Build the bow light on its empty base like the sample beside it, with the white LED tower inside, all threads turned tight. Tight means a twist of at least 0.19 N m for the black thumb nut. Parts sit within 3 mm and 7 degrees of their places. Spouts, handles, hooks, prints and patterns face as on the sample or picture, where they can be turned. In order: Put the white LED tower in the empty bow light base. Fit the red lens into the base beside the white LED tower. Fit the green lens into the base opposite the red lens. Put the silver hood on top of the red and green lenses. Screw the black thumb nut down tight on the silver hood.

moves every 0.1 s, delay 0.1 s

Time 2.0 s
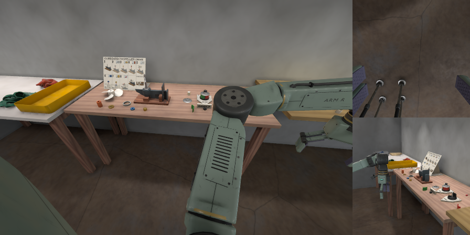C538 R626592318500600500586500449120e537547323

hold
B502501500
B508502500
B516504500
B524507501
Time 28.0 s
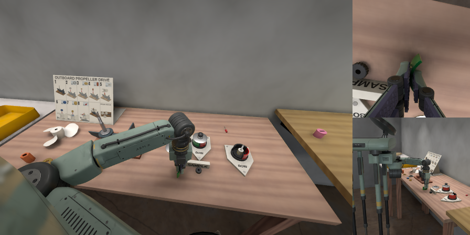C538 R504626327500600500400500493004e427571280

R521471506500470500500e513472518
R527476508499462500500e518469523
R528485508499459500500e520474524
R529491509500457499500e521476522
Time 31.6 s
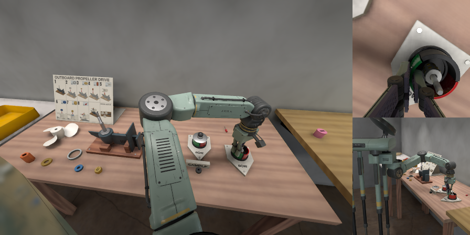C538 R573624347500600500591500542004e485553327

hold
hold
R500500500500500500510
R500500500500500500504
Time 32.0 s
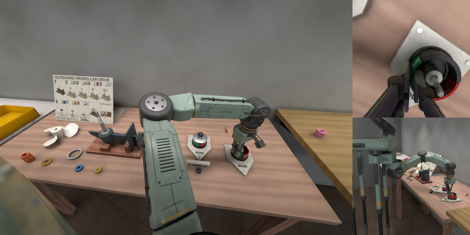C538 R573624347500600500591500542004e485553327

hold
hold
R500498500
R500490500
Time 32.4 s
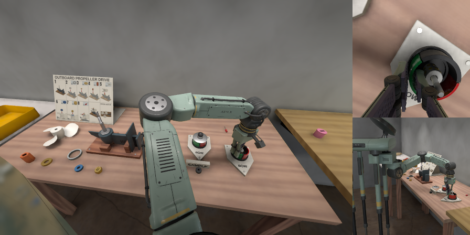C538 R573624347500600500591500542010e485553327

R499479500
R494466501
R485459503500502500500e487495494
R466470508500504500500e471504491
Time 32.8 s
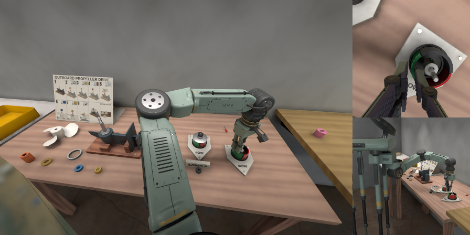C538 R571613347500600500591500542010e484550325

R448488512500506500500e457508485
R439498514500506500500e452508480
R436500514500507501500e453508477
R438501514500507501500e457507475
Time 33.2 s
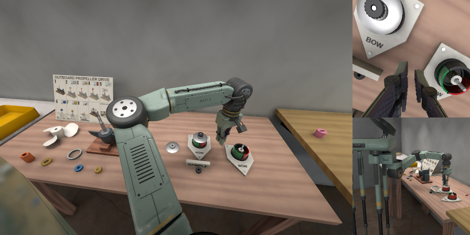C538 R549607352501600500594499534010e468552319

R438501513499507501500e461504473
R439500513499507500500e465500471
R437500514500507500500e467502470
R439503513500507501500e471506473
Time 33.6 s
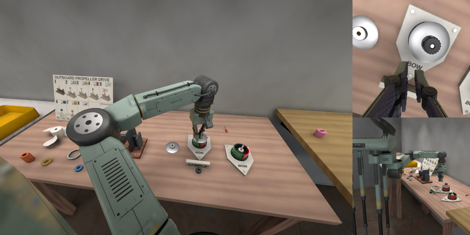C538 R523608357501600500597499524010e450554307

R441507513500506501500e475510476
R449517512500505501500e479514480
R458526509500505501500e484517485
R476527505e490516492
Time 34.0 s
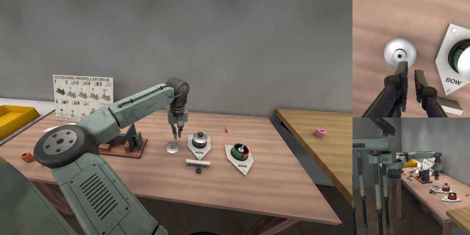C538 R499613362500600500599500515010e439559297

R490522502e495512497
R499513501e499505500
hold
R501500500
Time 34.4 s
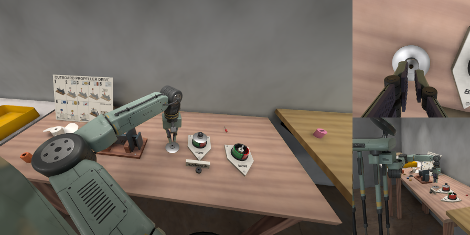C538 R495620363500600500599500513010e436564295

hold
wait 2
R500506500500500500538
R500512500
R500516500
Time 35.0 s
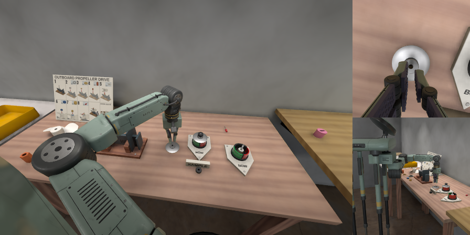C538 R495621363500600500599500514010e436564295

R500516500
R500515500
R500515500
R500511500
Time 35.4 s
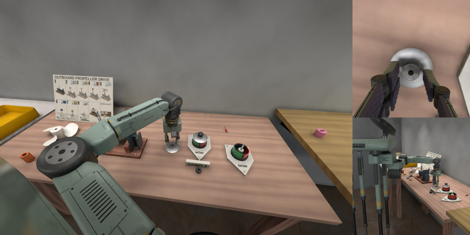C538 R495628363500600500599500514040e436568295

R500506500
R499503500
hold
hold
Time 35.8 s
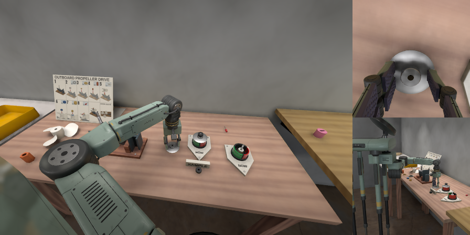C538 R495631363500600500599500514048e436570295

hold
R500500500500500500478
hold
hold
hold
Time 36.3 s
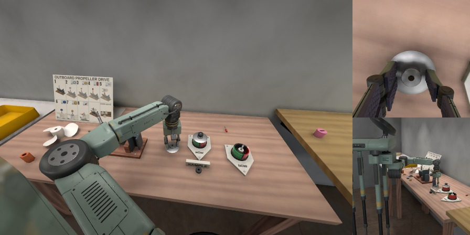C538 R495631363500600500599500514039e436570295

hold
hold
hold
R500500500500500500494
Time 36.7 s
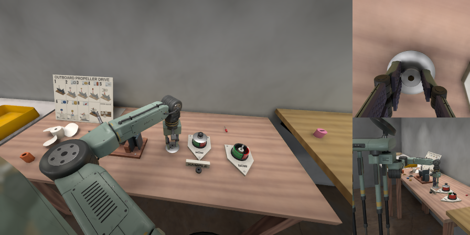C538 R495631363500600500599500514029e436570295

R501495500e500493499
R501485499
R506471499
R515459498
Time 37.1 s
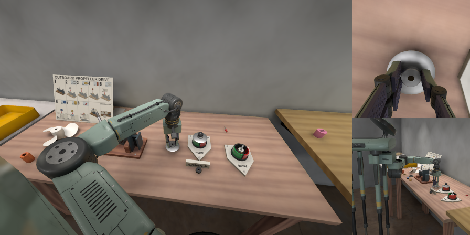C538 R495627363500600500599500514029e436567295

R529456496e514477512
R543463493e520477518
R554473492e525481523
R559483491e530486527
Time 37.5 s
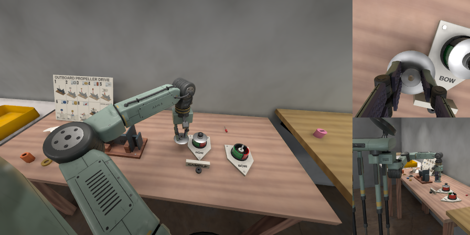C538 R509610361500600500599500514029e441559300

R562491491e533489528
R562496491e535491527
R561499491e538495527
R563500490e542496527
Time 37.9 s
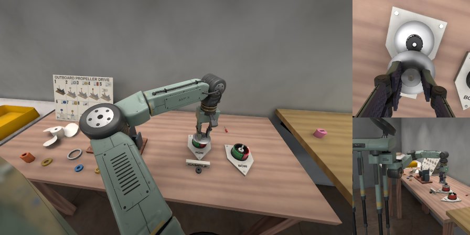C538 R536607357499600500599501514029e455553311

R562500490e543496524
R562500490e546496522
R561500491e548497519
R558500492e548498516
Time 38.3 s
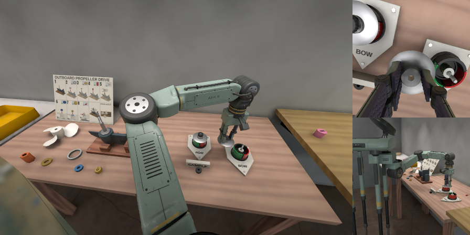C538 R562607353499600500599501514029e475552322

R547501493e539500511
R530504495
R514505498
R505502500
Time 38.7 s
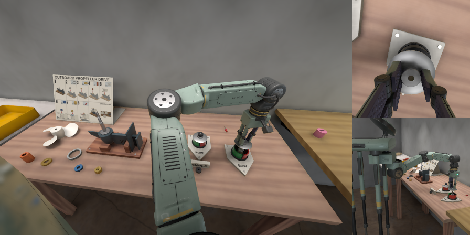C538 R579608351499600500599501514029e492551328

hold
hold
hold
R500506500
R500512499
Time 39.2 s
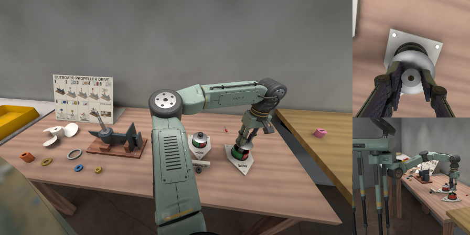C538 R580608351500600500599500514029e493551328

R500518499
R499521500
R500518501
R500510500e500503501
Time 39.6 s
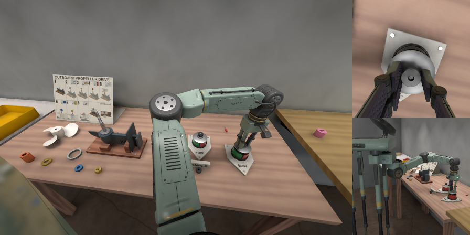C538 R580615351500600500599500513029e492555329

R500504500e499499500
Re500499500
R500501500
hold
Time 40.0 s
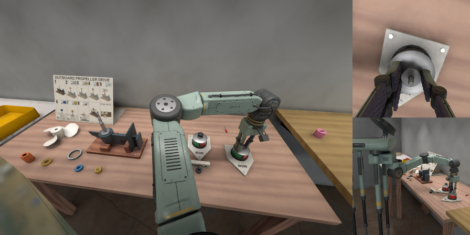C538 R580618351500600500599500514029e492556329

R500501500500500500510
R500501500500500500508
hold
hold
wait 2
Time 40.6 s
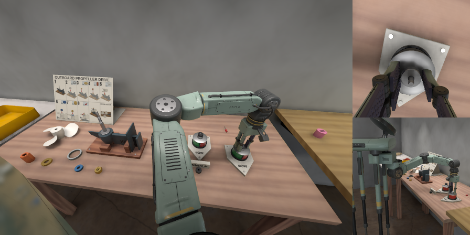C538 R580618351500600500599500514036e492556329

R500498500
R500489500
R497480499
R483475493
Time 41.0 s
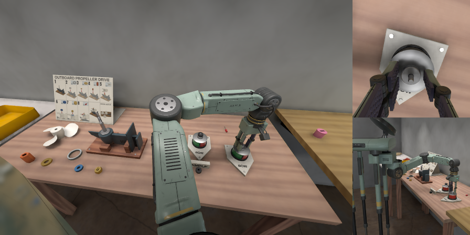C538 R580615351500600500599500514037e492556329

R467476486e467485487
R453485481e453487481
R444495477500501500500e445495477
R441500476e442501473
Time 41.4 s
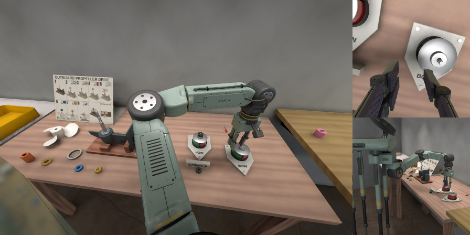C538 R565607344500600501599500513037e480550324

R440501475e443502468
R441505475e446506465
R442510475e448511462
R449522479e456517465
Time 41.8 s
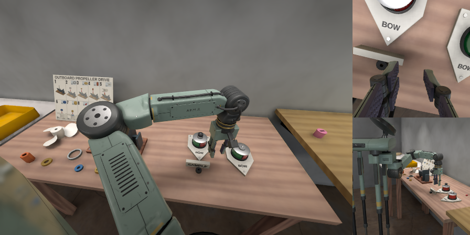C538 R540609334501600501599499513037e455551311

R462531484499501501500e467520473
R477532490e480517484
R491524496e492511495
R498512499e499503500
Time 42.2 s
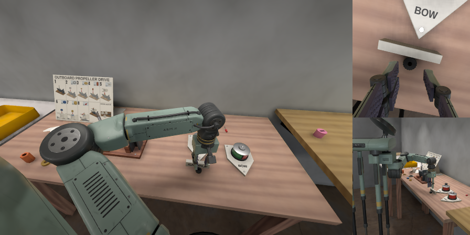C538 R526620328500600500599500512037e441559299

Re499501500
R500500500
hold
R500502500
R500509500
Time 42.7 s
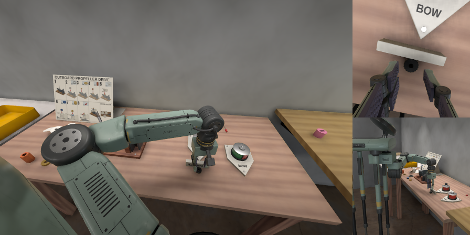C538 R526622328500600500599500512037e440560299

R500517500
R500521500
R500520500
R500515500
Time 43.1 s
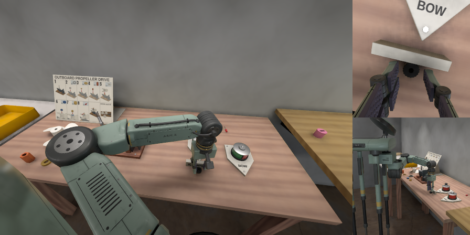C538 R526628328500600500599500512037e440563300

R500508500
hold
hold
hold
